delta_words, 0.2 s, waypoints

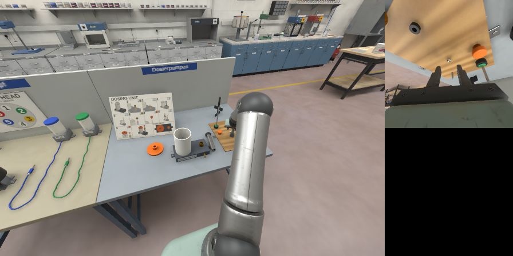R 280 652 737, 13 84 52, -97 0 24, 39. Base. Head -17 41. Camera 1570, 0 66 75, 100 0 0

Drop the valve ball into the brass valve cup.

R down 12 away 7 tipaway 0
